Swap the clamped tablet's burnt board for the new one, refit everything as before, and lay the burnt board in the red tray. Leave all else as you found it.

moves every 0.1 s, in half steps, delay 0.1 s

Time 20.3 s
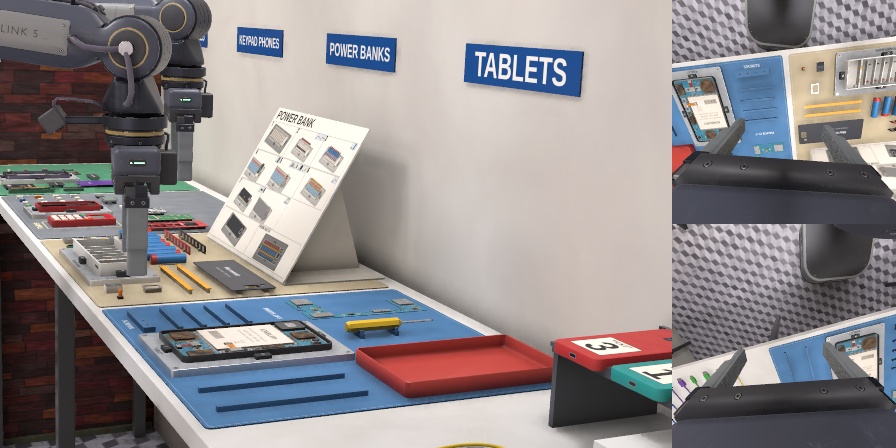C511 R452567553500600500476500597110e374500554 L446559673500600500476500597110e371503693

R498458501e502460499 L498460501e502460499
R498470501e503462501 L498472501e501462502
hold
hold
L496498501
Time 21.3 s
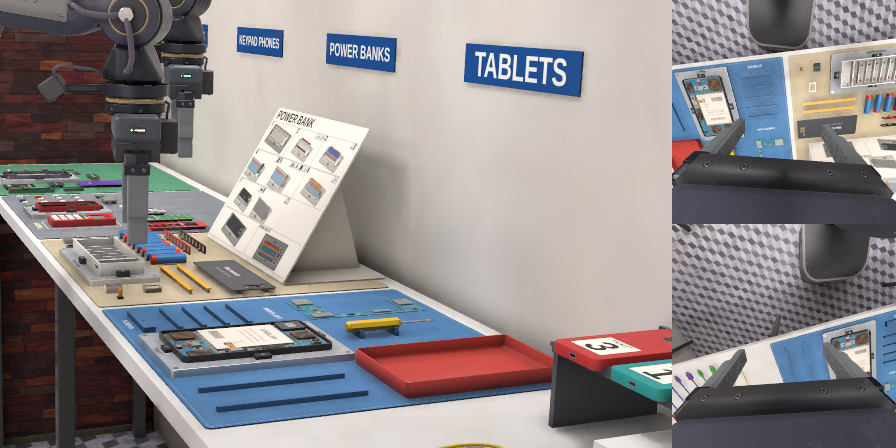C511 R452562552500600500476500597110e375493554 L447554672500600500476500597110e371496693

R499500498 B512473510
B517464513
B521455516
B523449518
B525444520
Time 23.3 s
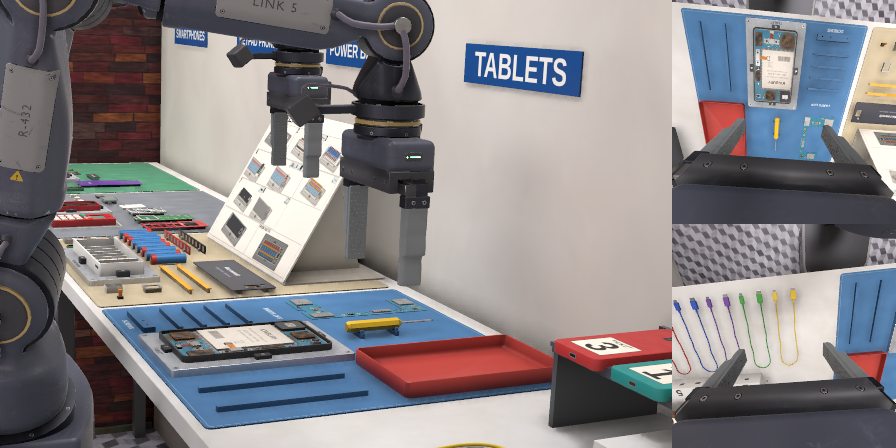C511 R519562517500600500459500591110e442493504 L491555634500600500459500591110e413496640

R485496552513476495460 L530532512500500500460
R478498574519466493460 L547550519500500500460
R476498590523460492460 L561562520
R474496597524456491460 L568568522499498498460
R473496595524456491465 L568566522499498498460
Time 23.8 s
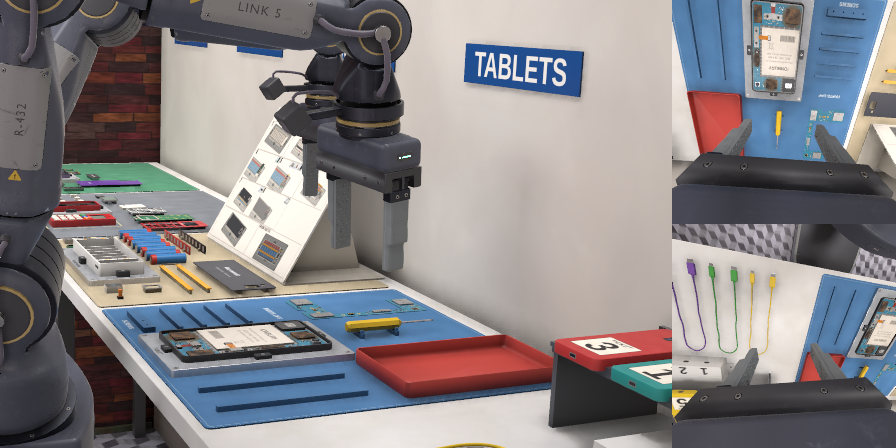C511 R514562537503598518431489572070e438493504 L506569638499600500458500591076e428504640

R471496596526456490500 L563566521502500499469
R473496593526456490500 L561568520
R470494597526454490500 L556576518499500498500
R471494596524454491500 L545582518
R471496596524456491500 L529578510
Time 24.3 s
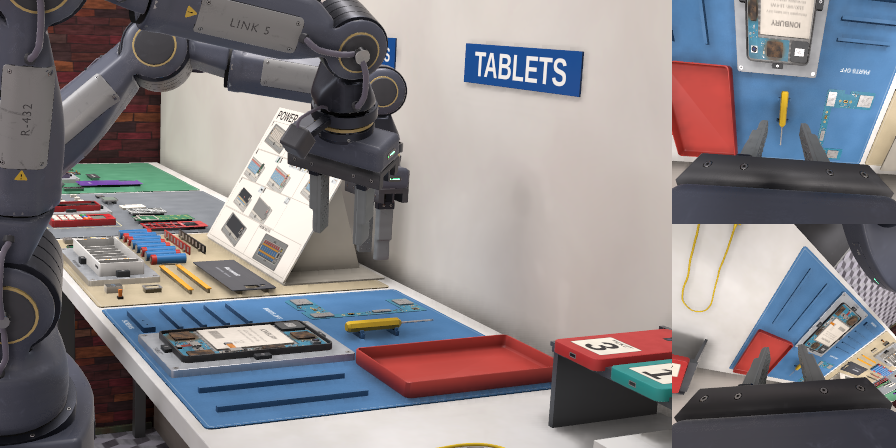C511 R506561566498590543406484529040e439493504 L523592644499600500458500591045e445519641

R470496592524458491500 L515570505
R468494593524456491500 L505554502
R468494593525456493500 L499534503
R469494595527456492500 L498516501
R468494593526456490500
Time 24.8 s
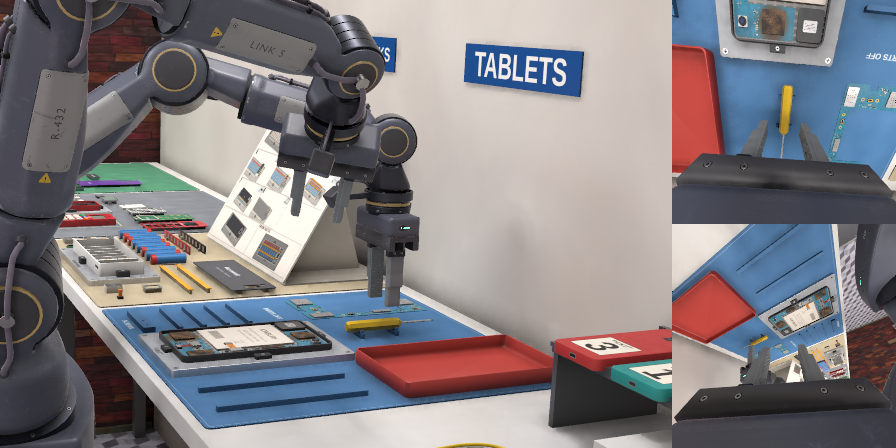C511 R499560589484580558401489489040e448494508 L524603644500600500458500591045e448524641

R470494586524458491500
R474496574521464492500
R480496554515474494500
R486496533509484497500
R491498516506492498500
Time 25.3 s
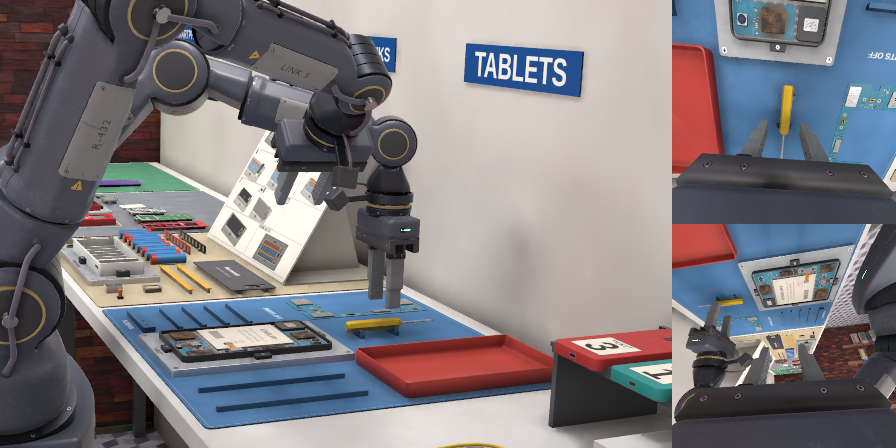C511 R494559607471571564409499459040e459497513 L525603644500600500458500591045e448524641

hold
hold
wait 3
R497498499 L496498500
hold
R496498500
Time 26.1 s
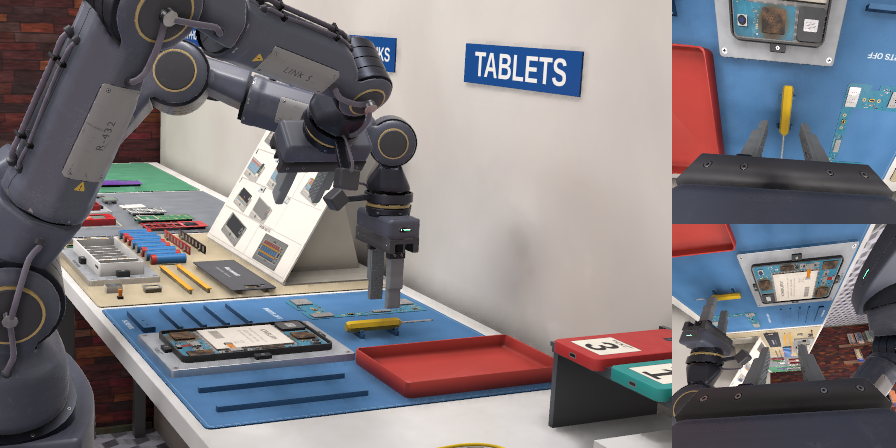C511 R493559607470571564409500458040e460497513 L524602644500600500458500591045e448524641

L496498501
hold
L498502501
L498516501
L497530503500498500500
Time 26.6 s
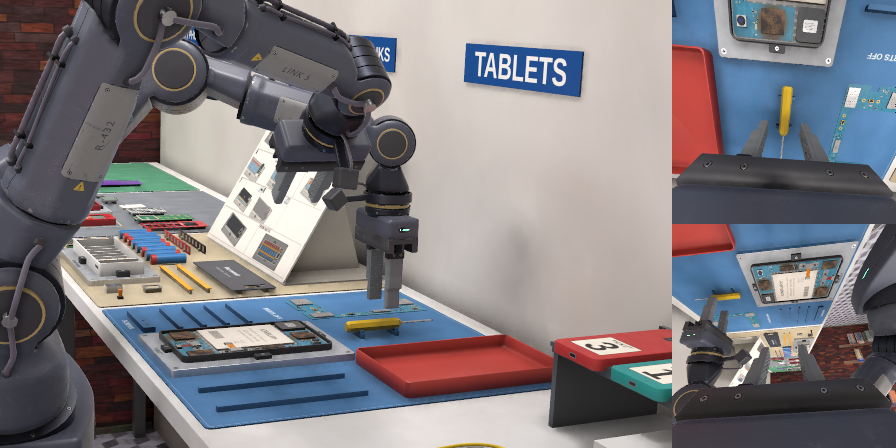C511 R493559607470571564409500458040e459497513 L524604644500600500458500591045e448524641

L497534503
L498532501
L498526501
L498518501
L497508499
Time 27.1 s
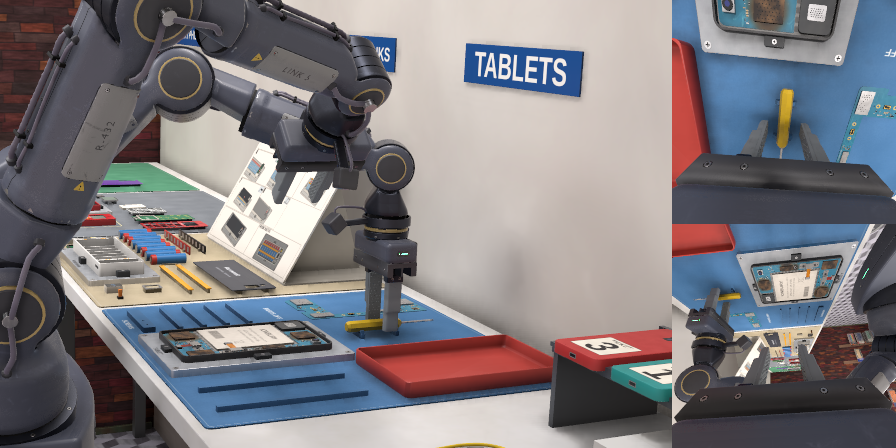C511 R493559607470571564409500458040e459497513 L524612645500600500457500590045e450527642

hold
hold
L498498501
L498498501502500499460
L498498501502500499460
L497498499500500500460
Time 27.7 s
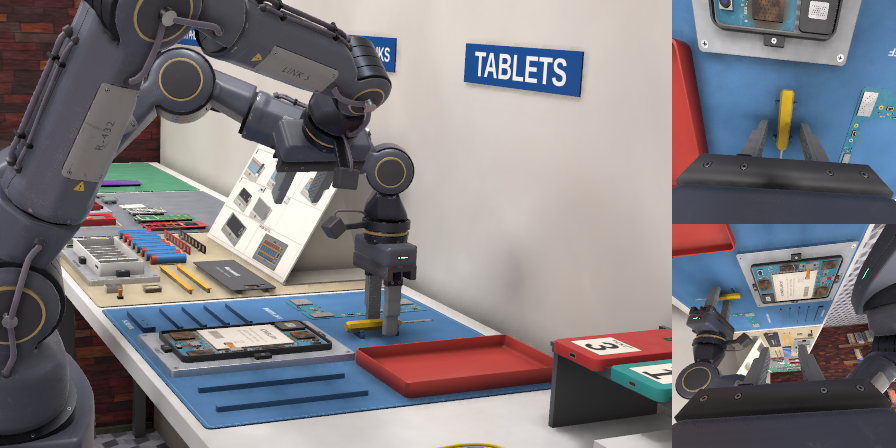C511 R493559607470571564409500458040e459497513 L524612645500600501457499590045e450527642

hold
hold
L498498501500500500466
hold
hold
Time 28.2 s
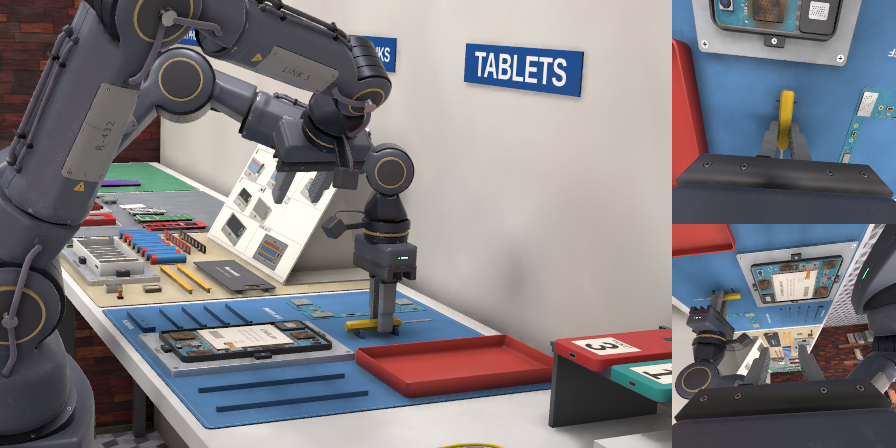C511 R493559607470571564409500458040e459497513 L524612645500600500457499590015e450527642

hold
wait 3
L498472501
L495444498498498501500
L484424491492486501500
L470420483485472506500
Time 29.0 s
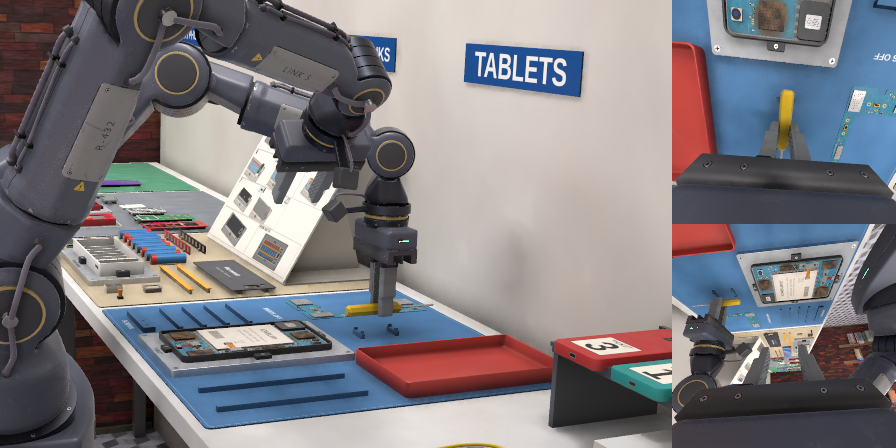C511 R493559607470570564409500458040e459497513 L522600644499600496450503587015e447523642

L459438477477462508500
L454464472474454510500
L451476471472450510500
L451476471472450510500
L454476472472452510500
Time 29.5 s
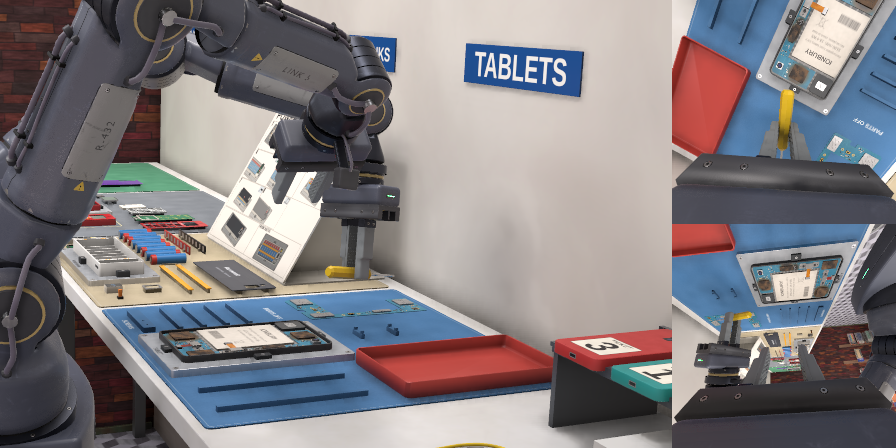C511 R493559607470570564409500458040e460497513 L511591637497596474421514559015e437514647

L454476472472450510500
L453476470472450510500
L454474472473450508500
L456474474473452508500
L456474474472452510500
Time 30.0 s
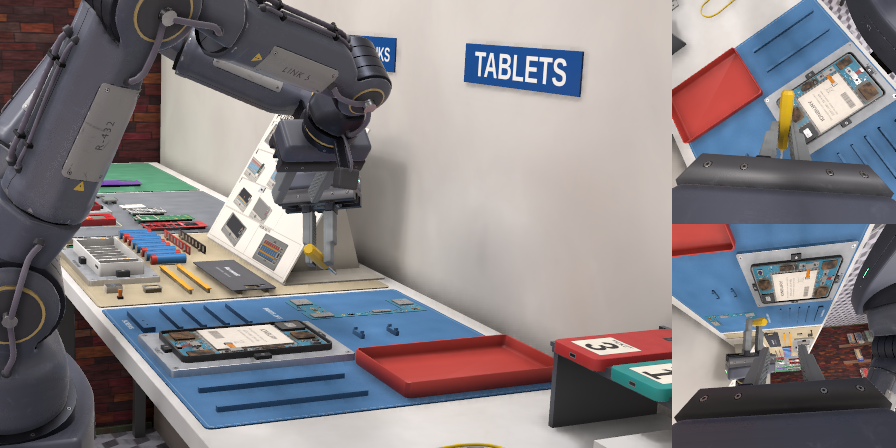C511 R493559607470571564409500458040e460497513 L498584628509585448401515507015e422504652

L456474474472450510500
R496502501 L459474475474452510500
R490516514 L462476478476454509500
R485532529 L465478481477458508500
R482540537 L474484486482470504500
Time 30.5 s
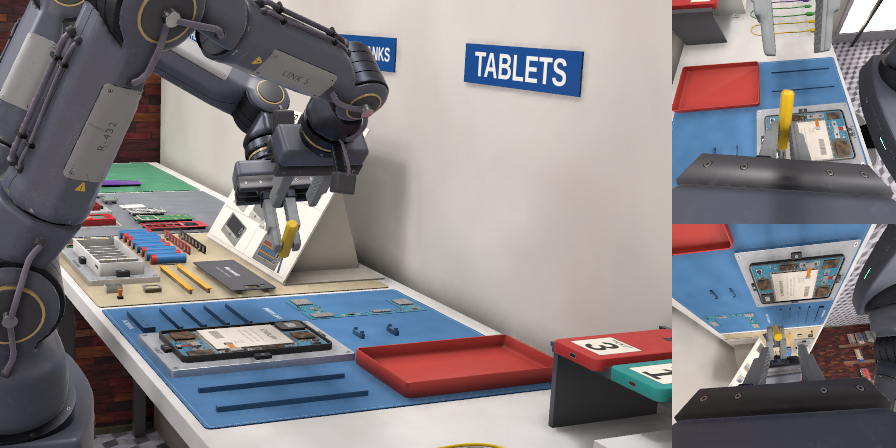C511 R491563611470571564409500458040e462498515 L489579623526574438406503465015e405497653

R480540537 L481490490488484502500
R482534532 L492494495494492502500
R486526524
R488520519
R490518514
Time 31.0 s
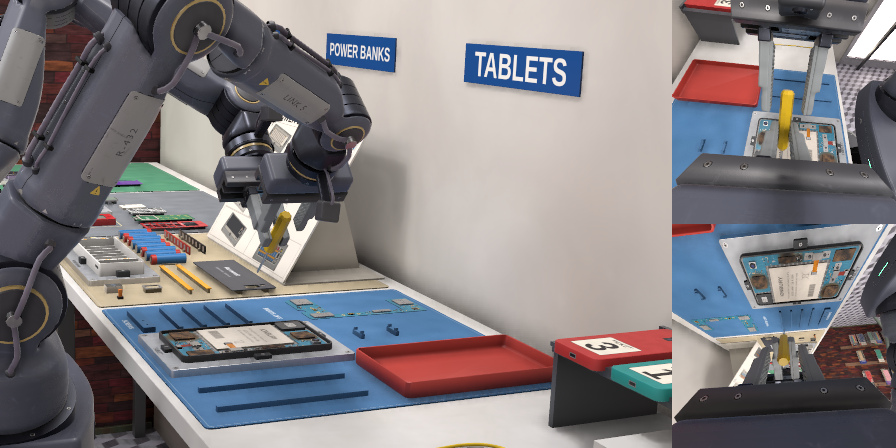C511 R487572619470571564409500458040e467500520 L486577622530571436410500457015e401496653

R495510508
hold
hold
hold
R497498499500500500460
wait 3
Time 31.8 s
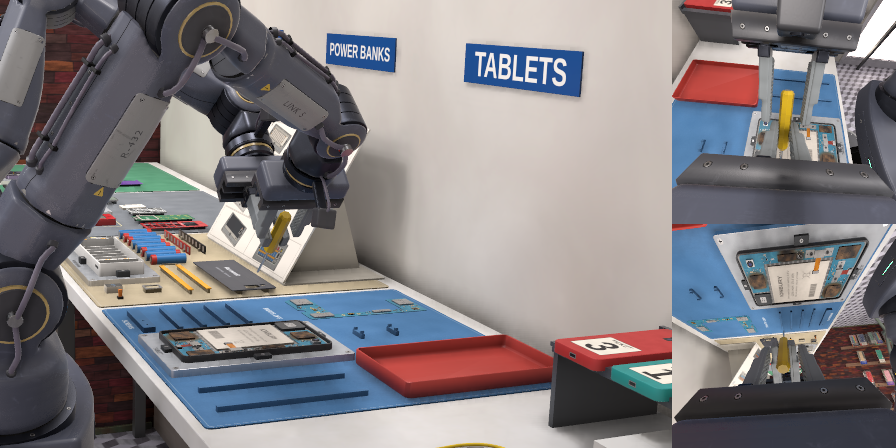C511 R487573620470571564409500458038e468500521 L486577622530571436410500457015e401496653

hold
hold
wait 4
L497500499500500500525
hold
hold
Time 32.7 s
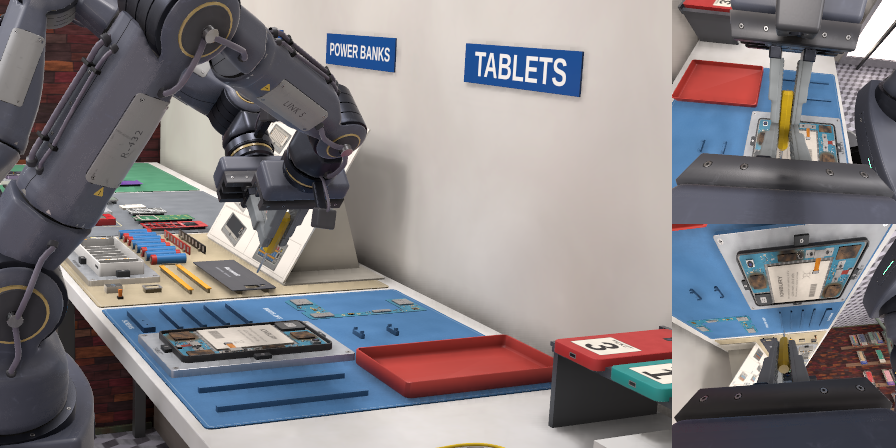C511 R487573620470571564409500458015e468500521 L486578621530571436410500457018e401496653

hold
hold
hold
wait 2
L490480514
L481464530
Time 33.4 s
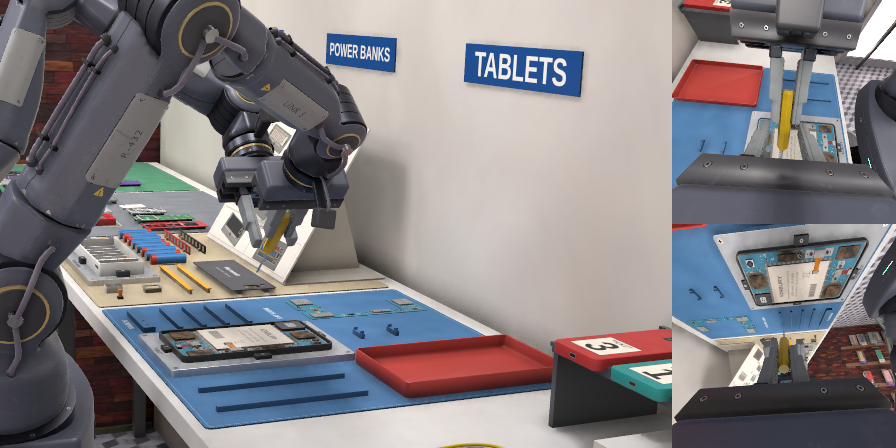C511 R487573620470571564409500458015e468500521 L486576623530571436410500457040e400496653

L471460543
R497500499498502501500 L459468545499496498500
R492500496492510501500 L442492539497494497500
R483500495486522503500 L427518527495492498500
R476500492478536504500 L419532523495490498500
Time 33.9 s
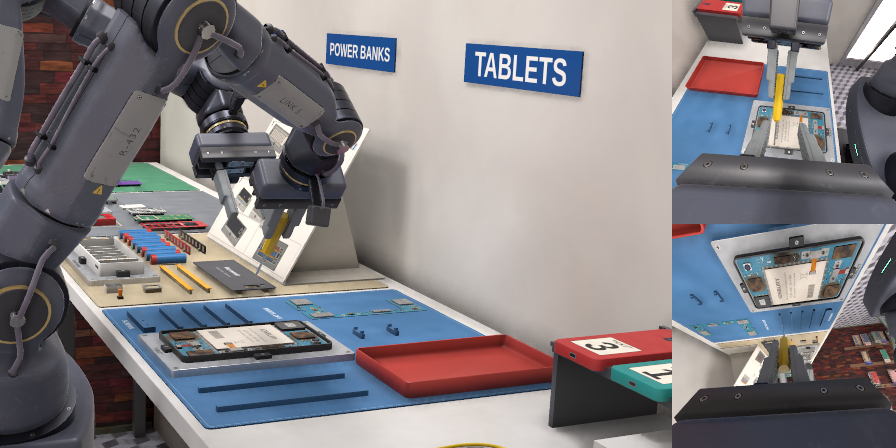C511 R485574620474574563406496466015e464499521 L473572633534569436411500454040e387494653

R468500488470544507500 L415538525495490498500
R465500487469548507500 L413538524495490498500
R467502486469548507500 L415538525495490498500
R467500486469548507500 L421536523495490498500
R465502485469550507500 L428532520497492497500
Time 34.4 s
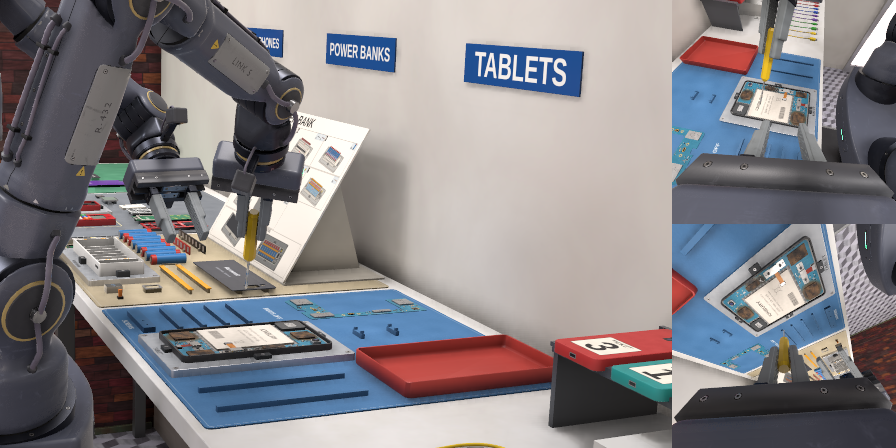C511 R477574617493589546402487512015e451492524 L450583640543564436417500445040e374493650

R464500483471550509500 L449522512497496499500
R464500483471548509500 L469514507498498501500
R464500483469550507500 L484506504500498500500
R462500484469550507500
R461498482469548509500
